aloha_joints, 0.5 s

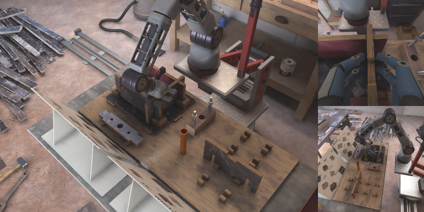R joints -9 31 104 7 89 -84, 653 88 1007, -69 1 -72, 0 100 2, 25, tips 18 -21 147, 18 20 146, -18 20 147, -18 -20 146. Torso joints 399. Camera 1382 783 1984, -48 -49 -73, -70 71 -2
[-0.155, 0.537, 1.811, 0.122, 1.554, -1.469, 0.20, 0.018, -0.021, 0.147, 0.018, 0.020, 0.146, -0.018, 0.020, 0.147, -0.018, -0.020, 0.146, 0.399]

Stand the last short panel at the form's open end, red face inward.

[-0.177, 0.442, 1.733, 0.228, 1.667, -1.309, 0.31, 0.018, -0.028, 0.147, 0.018, 0.028, 0.146, -0.018, 0.027, 0.146, -0.018, -0.028, 0.147, 0.399]
